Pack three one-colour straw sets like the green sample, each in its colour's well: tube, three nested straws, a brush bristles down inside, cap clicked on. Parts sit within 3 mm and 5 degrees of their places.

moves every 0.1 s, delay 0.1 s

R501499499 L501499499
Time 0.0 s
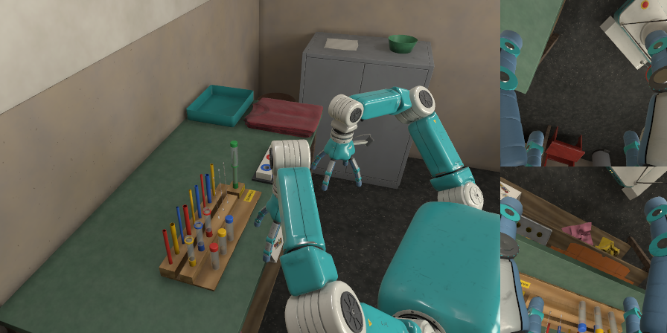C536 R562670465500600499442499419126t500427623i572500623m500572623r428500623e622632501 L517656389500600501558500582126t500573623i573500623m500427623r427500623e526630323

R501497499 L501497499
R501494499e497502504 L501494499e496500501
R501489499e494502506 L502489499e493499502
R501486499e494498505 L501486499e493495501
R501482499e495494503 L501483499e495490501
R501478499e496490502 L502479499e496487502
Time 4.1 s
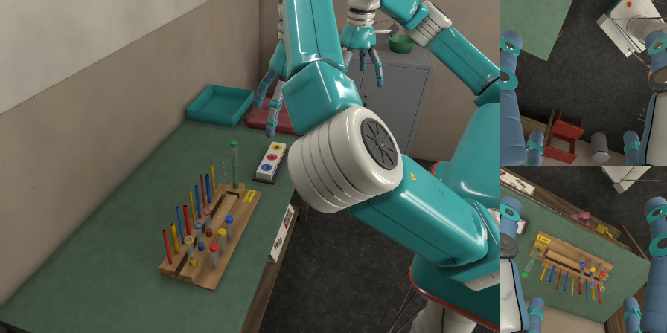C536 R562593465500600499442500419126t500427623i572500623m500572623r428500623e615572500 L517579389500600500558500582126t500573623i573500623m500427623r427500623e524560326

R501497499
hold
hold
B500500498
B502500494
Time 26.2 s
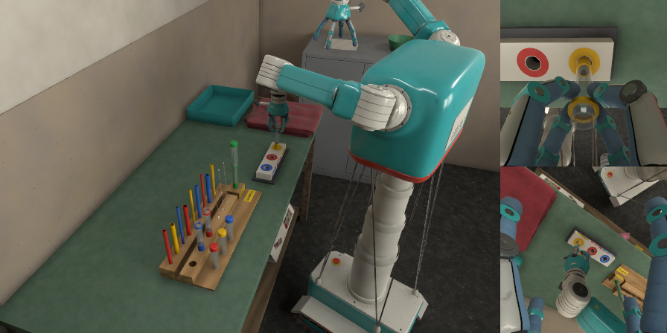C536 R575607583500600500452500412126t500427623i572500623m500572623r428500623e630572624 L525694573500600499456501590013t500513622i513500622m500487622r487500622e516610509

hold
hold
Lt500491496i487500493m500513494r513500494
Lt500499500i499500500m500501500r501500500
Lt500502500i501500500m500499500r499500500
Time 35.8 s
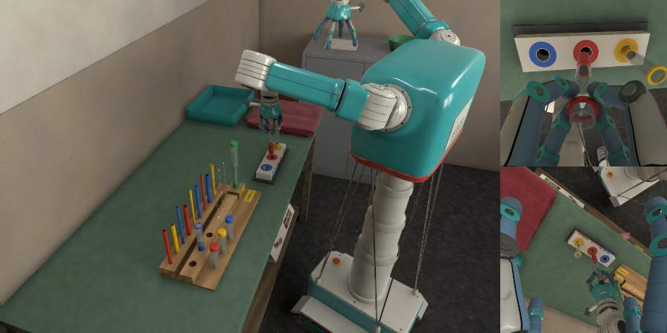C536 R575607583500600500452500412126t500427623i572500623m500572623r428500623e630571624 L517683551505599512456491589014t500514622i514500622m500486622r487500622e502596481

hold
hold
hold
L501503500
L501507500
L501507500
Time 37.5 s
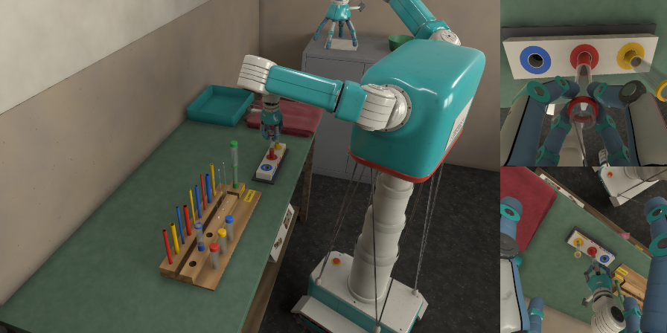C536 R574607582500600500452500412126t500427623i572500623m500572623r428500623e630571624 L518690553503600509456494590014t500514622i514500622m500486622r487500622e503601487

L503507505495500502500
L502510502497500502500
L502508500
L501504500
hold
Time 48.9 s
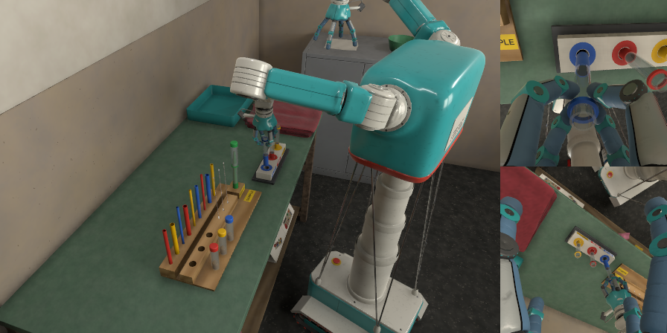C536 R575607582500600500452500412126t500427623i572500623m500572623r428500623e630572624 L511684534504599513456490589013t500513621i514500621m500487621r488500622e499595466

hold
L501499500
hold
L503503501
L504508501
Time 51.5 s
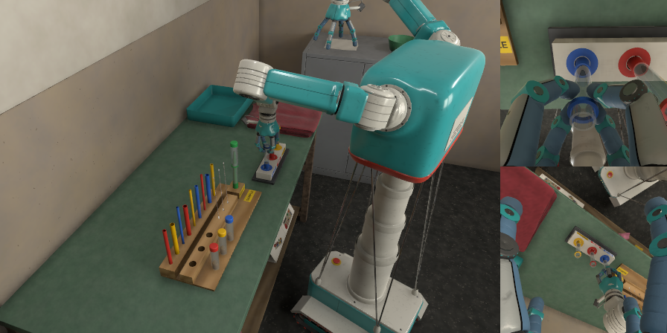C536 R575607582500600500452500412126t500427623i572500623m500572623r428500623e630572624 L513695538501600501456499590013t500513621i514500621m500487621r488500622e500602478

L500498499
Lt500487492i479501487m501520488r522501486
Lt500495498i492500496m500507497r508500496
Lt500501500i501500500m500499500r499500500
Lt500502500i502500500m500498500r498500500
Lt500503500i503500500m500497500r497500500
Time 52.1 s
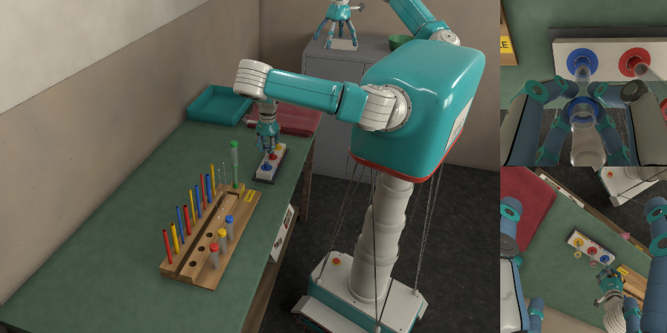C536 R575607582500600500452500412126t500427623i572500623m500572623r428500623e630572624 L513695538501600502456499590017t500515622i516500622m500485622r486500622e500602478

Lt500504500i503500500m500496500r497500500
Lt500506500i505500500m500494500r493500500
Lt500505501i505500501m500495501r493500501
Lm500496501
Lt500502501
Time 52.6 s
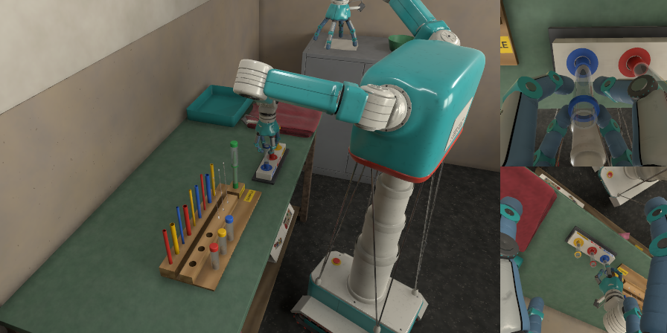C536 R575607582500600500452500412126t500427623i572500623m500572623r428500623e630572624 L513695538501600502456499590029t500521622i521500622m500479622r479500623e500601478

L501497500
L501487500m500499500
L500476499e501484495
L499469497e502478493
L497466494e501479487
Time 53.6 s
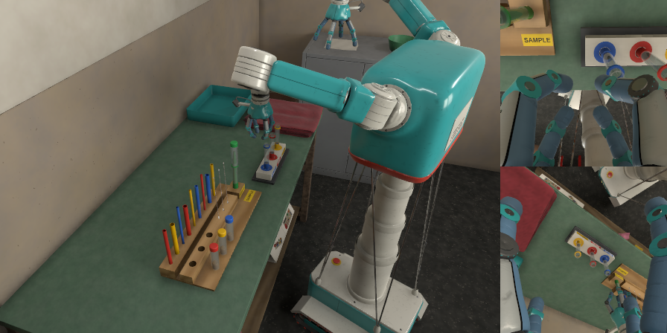C536 R575607582500600500452500412126t500427623i572500623m500572623r428500623e630572624 L505670526500600502456498590032t500523623i522500623m500477623r477500623e500587462

L473478460
L472483458e507494458
L471488457
L471492456
L471496455499500500500
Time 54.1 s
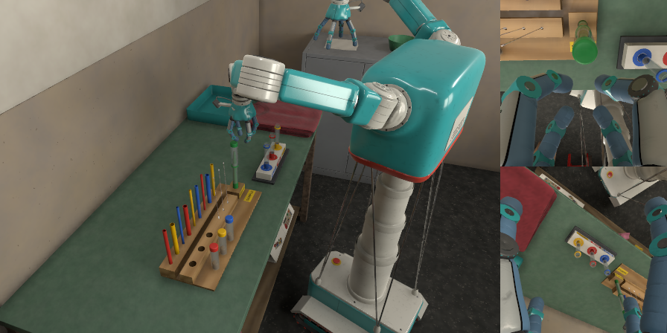C536 R575607582500600500452500412126t500427623i572500623m500572623r428500623e630571624 L490661504500600502456498590032t500523623i522500623m500477623r477500623e504584438

L471499455
L471501456
L471502456
L471503456
L471503456
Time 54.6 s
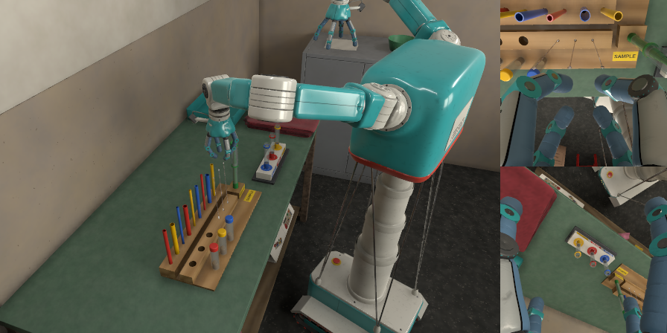C536 R575607582500600500452500412126t500427623i572500623m500572623r428500623e630571624 L474662480501600501456499590032t500523623i522500623m500477623r477500623e509587421

L471502456e508502486
L471501456
L470500456
L471500455499500501500
L471499455
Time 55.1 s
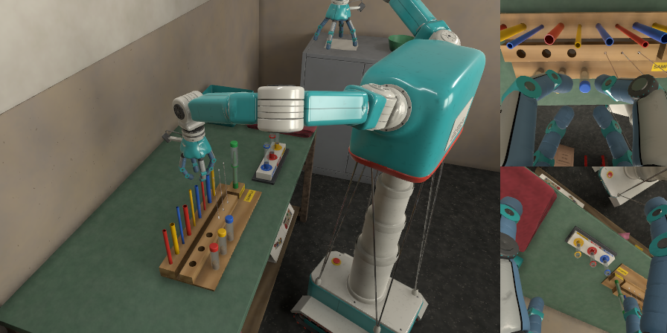C536 R575607582500600500452500412126t500427623i572500623m500572623r428500623e630571624 L459663456501600501456499590032t500523623i522500623m500477623r477500623e513589413

L471499456
L472504458
L476518465
L482532472
L490535483e489513512
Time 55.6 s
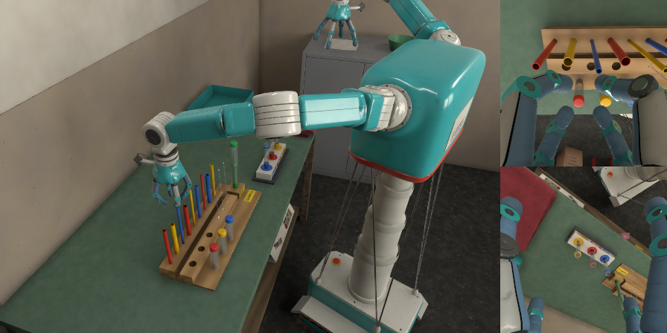C536 R575607582500600500452500412126t500427623i572500623m500572623r428500623e630571624 L445667436500600501456499590032t500523623i522500623m500477623r477500623e512593414

L496530492
L499516498
hold
hold
hold
L501508500t500496500i497500500m500503500r504500500
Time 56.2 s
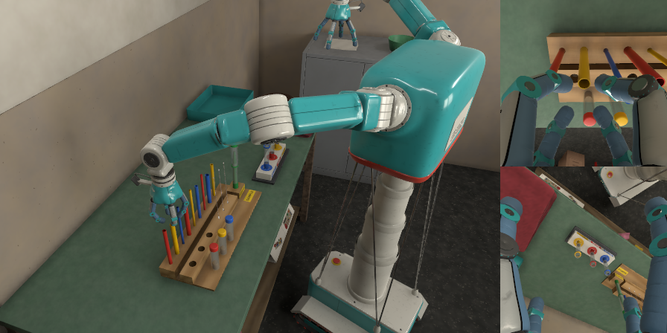C536 R575607582500600500452500412126t500427623i572500623m500572623r428500623e630572624 L442680431500600500456500590032t500523623i522500623m500477623r477500623e508598418

L501517501t500495500i496500500m500504500r505500500
L501519500t500495500m500504500
L501516500t500499500i499500500m500501500r502500500
L501508499t500494497i491500496m500509496r510500496
Lt500499500i498500500m500502500r501500500
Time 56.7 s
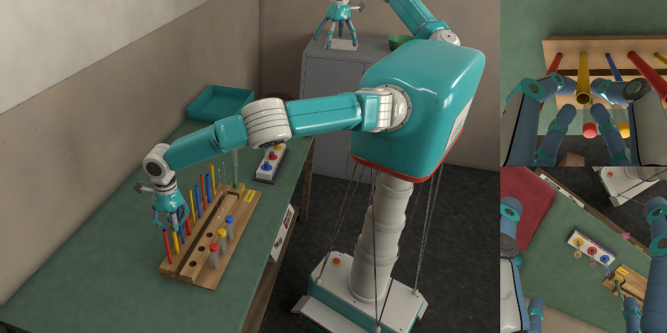C536 R574607582500600500452500412126t500427623i572500623m500572623r428500623e630572624 L443687431500600500456500590024t500518623i519500623m500481623r482500623e507602419

L501499500t500496498i494500498m500506498r506500497
Lt500492496i490500495m500510495r511500494
Lt500498501i499500501m500501501r501500501
Lt500502503i505500503m500499503r494500503
Lt500498499i494500498m500504498r505500498
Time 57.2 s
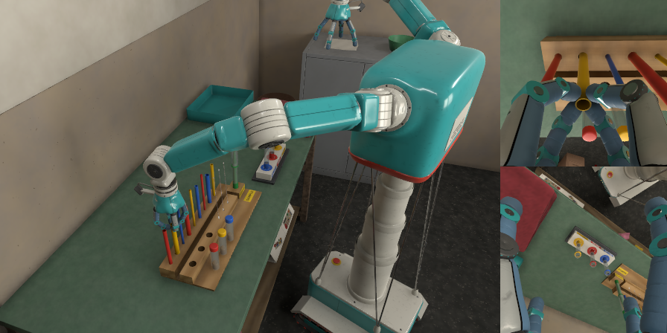C536 R575607582500600500452500412126t500427623i572500623m500572623r428500623e630572624 L443688431500600500456500590011t500512621i513500620m500488620r489500620e506602420

Lt500487492i480500488m500520488r520500488
Lt500480486i470500479m500528479r529500479
Lt500485491i478500486m500521486r522500486
L500497499i478500486
L500486499t500485491m500521486
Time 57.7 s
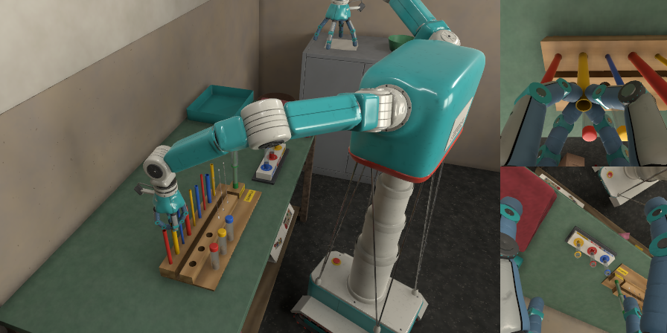C536 R575607582500600500452500412126t500427623i572500623m500572623r428500623e630572624 L443688431500600500456500590008t500511621i511500621m500490620r490500620e506602420

L501474500i477500485r522500485
L503466501t500484490i476500484m500522485r523500484
L508464501i476500483
L522463502i475500483m500523484r524500483
L536465503t500483489i475500482
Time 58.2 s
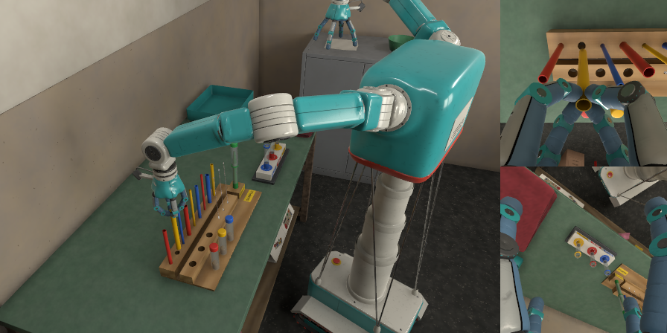C536 R575607582500600500452500412126t500427623i572500623m500572623r428500623e630572624 L444675432500600500456500590008t500511621i511500621m500490620r490500621e510596416

L546471505m500524483r525500482
L550476506
L552481506500500499500
L553484507
L553486510
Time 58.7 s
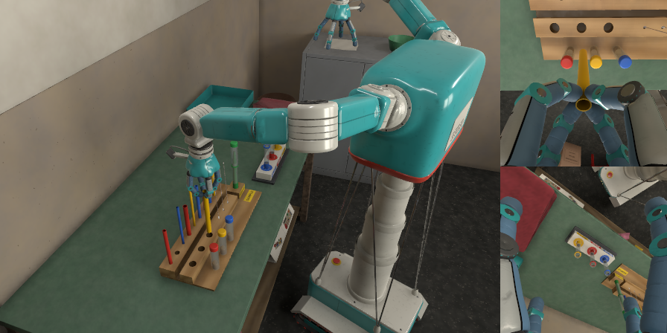C536 R575607582500600500452500412126t500427623i572500623m500572623r428500623e630572624 L467661434499600500456500590008t500511621i511500621m500490620r490500620e528590398

L553486513e527505481
L549486520e519506487
L544486528501500499500
L538487535
L532488541502500499500
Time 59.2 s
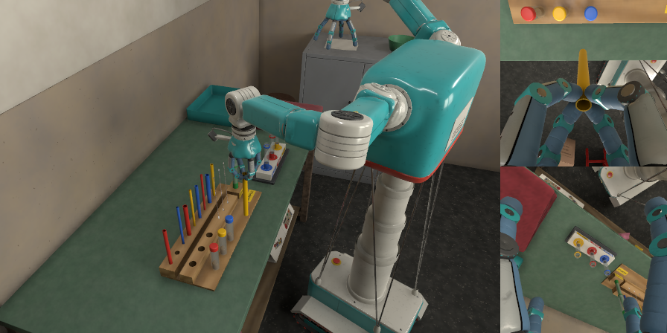C536 R575607582500600500452500412126t500427623i572500623m500572623r428500623e630571624 L496653446499600500456499590008t500511621i511500621m500490620r490500620e540592389

L524489545
L518489548502500498500
L512490550
L509491552502500499500
L505492552
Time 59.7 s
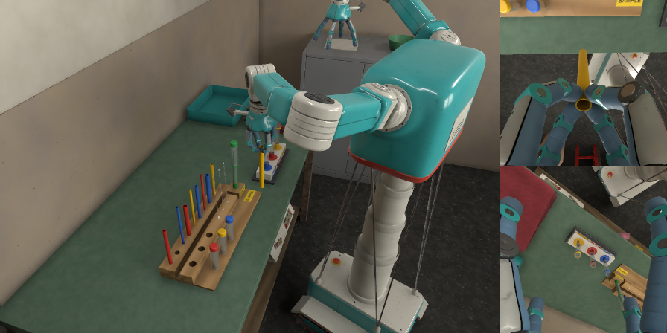C536 R575607582500600500452500412126t500427623i572500623m500572623r428500623e630571624 L506648471501600503456498590008t500511621i511500621m500490620r490500620e527588399

L502492552502500499500e469486544
L500493552502500499500m500523484e473486545
L499493552502500500500
L501494552502500500500
L501494552502500500500
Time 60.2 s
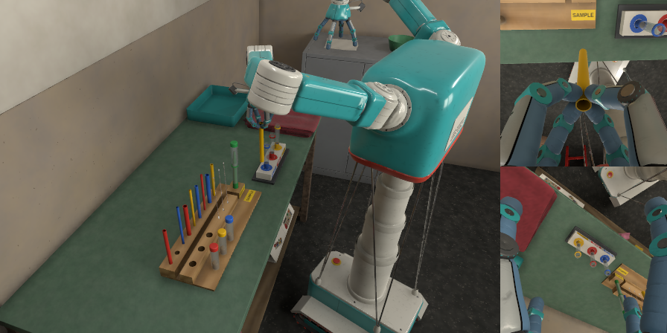C536 R575607582500600500452500412126t500427623i572500623m500572623r428500623e630571624 L506645500502600506456496590008t500511621i511500621m500490620r490500620e511582423

L502494552502500500500
L504494551502500499500
L506495551502500499500
L508496551502500500500e498496549
L510496551502500500500
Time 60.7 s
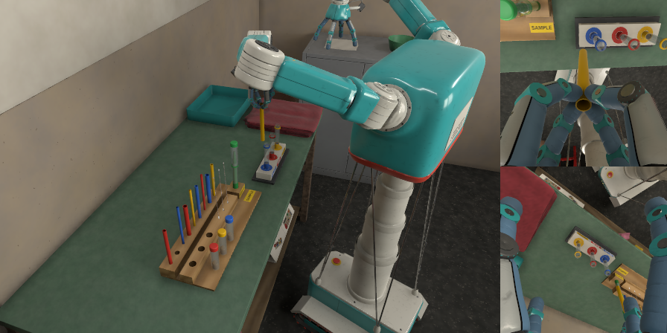C536 R575607582500600500452500412126t500427623i572500623m500572623r428500623e630571624 L507643528504600509456494590008t500511621i511500621m500490620r490500620e503580449

L514497550502500500500
L518499548502500500500
L522501547502500500500
L525504545502500500500
L526507543502500500500
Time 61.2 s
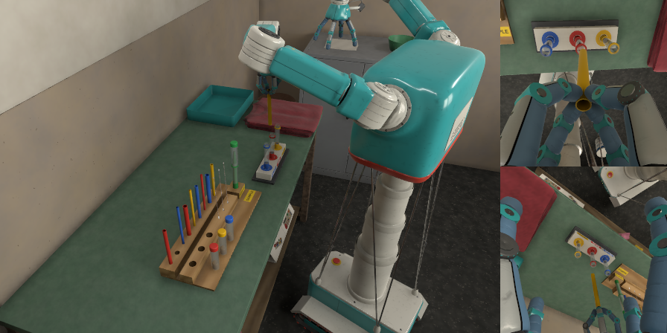C536 R574607582500600500452500412126t500427623i572500623m500572623r428500623e630572624 L516643555504599511456492590008t500511621i511500621m500490620r490500620e505580475

L521513533
L514516522e508507523
L507511510501500500500
hold
hold
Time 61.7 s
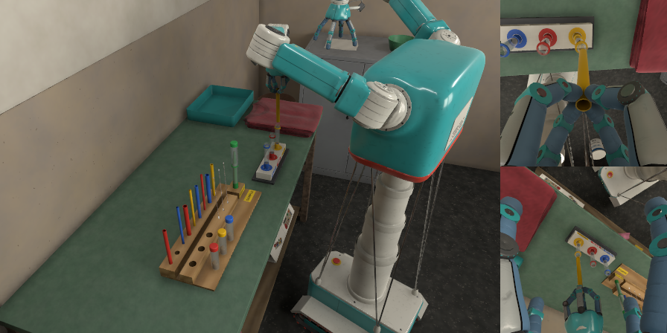C536 R574607583500600500452500412126t500427623i572500623m500572623r428500623e630571624 L523649569505599513456490589008t500511621i511500621m500490620r490500620e510584491

L500499499
Lt500484490i474500481r525500481
L500503500
L499507499
L499507499
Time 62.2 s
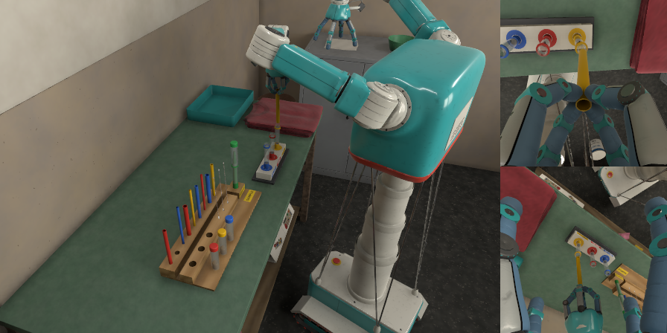C536 R575607582500600500452500412126t500427623i572500623m500572623r428500623e630571624 L523651569505599513456490589008t500511621i511500621m500490620r490500620e510584491

L500505499
L501504500
L502505499
L501503499
hold
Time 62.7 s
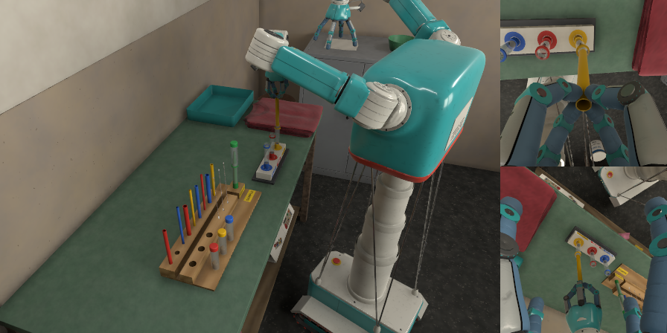C536 R575607582500600500452500412126t500427623i572500623m500572623r428500623e630571624 L523654569505599513456490589008t500511621i511500621m500490620r490500620e509586492

hold
hold
L503499504497500502500
L506499507495500503500
L507500509494500504500
L506502508494500504500m501523485r526500481
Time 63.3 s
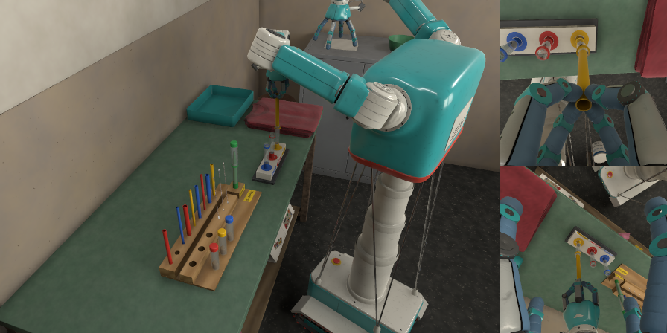C536 R574607582500600500452500412126t500427623i572500623m500572623r428500623e630571624 L524655570503600509456493590008t500511621i511500621m500490620r490500620e511586495

L505507505496500503500
L503513503498500502500
L502526501
L501538500
L501545499
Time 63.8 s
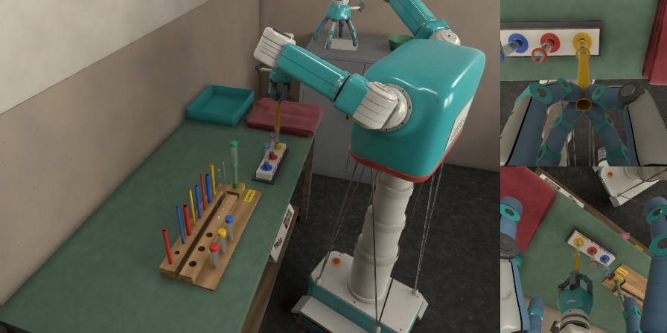C536 R575607582500600500452500412126t500427623i572500623m500572623r428500623e630571624 L525662573498600503457497590008t500511621i511500621m500490621r490500621e515590503

L500546499500500500500
L501541499
L501532499
L501517499
L501504499
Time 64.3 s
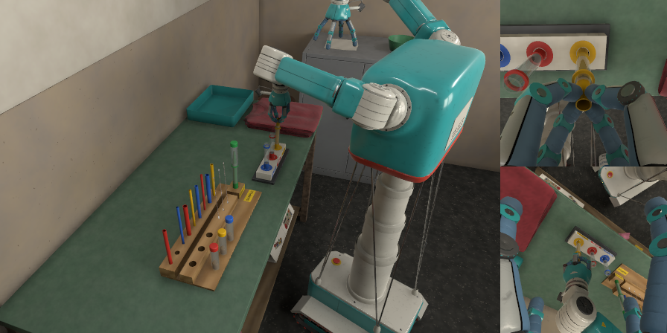C536 R574607582500600500452500412126t500427623i572500623m500572623r428500623e630571624 L525684573498600502457497590008t500511621i511500621m500490621r490500621e515603506

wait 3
Lt500488493i479501487m501518489r520501486
Lt500496498i492500496m500507497r508500496
L501496499t500501500i501500500m500499500r499500500
L500486499t500501500i501500500m500499500r499500500
L499475497
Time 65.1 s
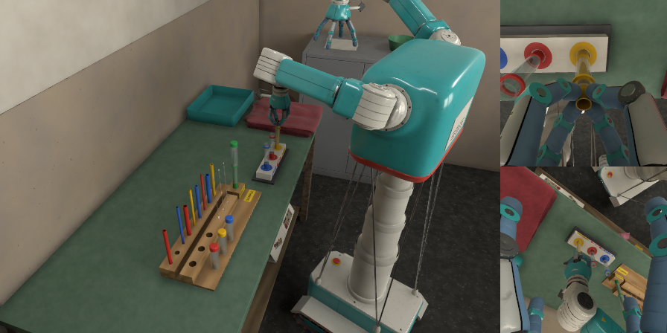C536 R575607582500600500452500412126t500427623i572500623m500572623r428500623e630571624 L526685573498600502457497590010t500512622i512500622m500489622r489500621e515603506

L492469485
L483469471
L477471461i499500499e481474461
L473475455t500497498
L473480455t500501500i502500500m500497500r498500500
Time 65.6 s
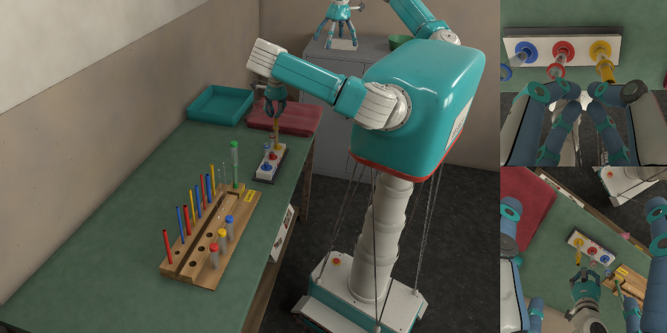C536 R574608583500600500452500412126t500427623i572500623m500572623r428500623e630571624 L519671563498600503457497590012t500513622i513500621m500488621r487500621e509592494

L473484455t500503501i503500501m500496501r496500501
L472487454t500504502i504500502m500495502r495500502
L471489453499500499500
L471492453
L471493453e498494455
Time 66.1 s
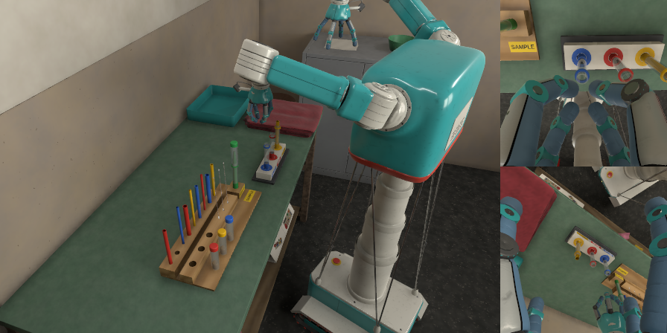C536 R574607582500600500452500412126t500427623i572500623m500572623r428500623e630571624 L504663538499600503457497590019t500516623i516500622m500484623r484500622e501586468

L471495453m500499500e500497456
L471496454i501500500e502499458
L470498453499500500500e503503459
L470497454e505504461
L470498454e507504463
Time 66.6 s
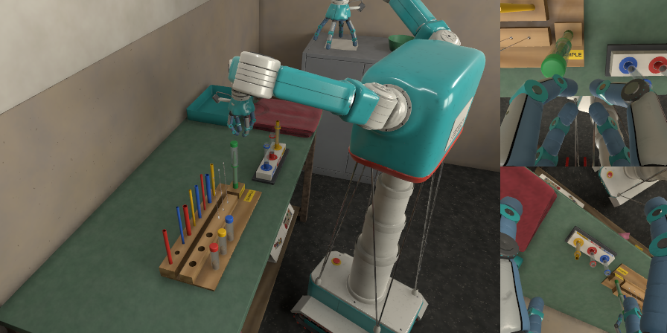C536 R575607582500600500452500412126t500427623i572500623m500572623r428500623e630571624 L489662513499600502457498590020t500517623i517500623m500483623r484500623e502585444

L470498453e508504467
L470498453e509504469
L471498453499500500500e509504473
L471498453e509504476
L471497454e509503479
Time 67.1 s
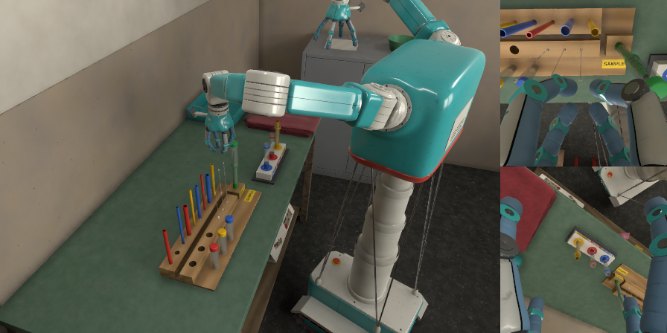C536 R575607582500600500452500412126t500427623i572500623m500572623r428500623e630572624 L474661490499600502457498590020t500517623i517500623m500483623r484500623e507587426

L470496454
L470497453
L471502454
L473509456
L477524464499500500500
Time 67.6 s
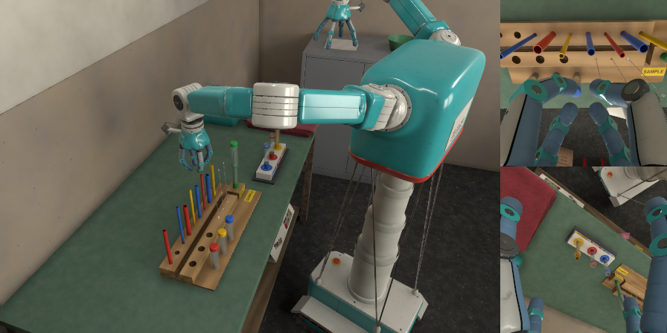C536 R575607582500600500452500412126t500427623i572500623m500572623r428500623e630572624 L457661462499600501457499590020t500517623i517500623m500483623r484500623e511590417

L483536473
L491539484
L497532493500500500500
L500518498
hold
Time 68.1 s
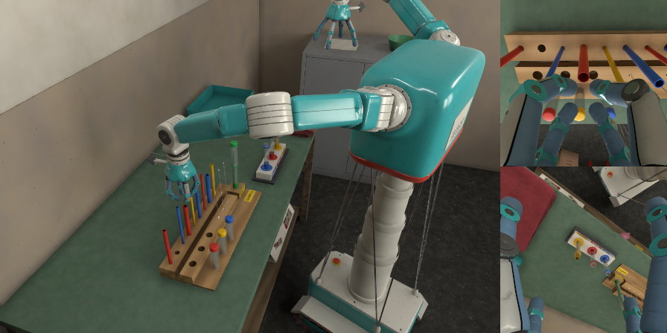C536 R574607582500600500452500412126t500427623i572500623m500572623r428500623e630572624 L449678450500600500456500590020t500517623i517500623m500483623r484500623e508596418

hold
hold
hold
L500507500
L499516500
L500519500e495505508
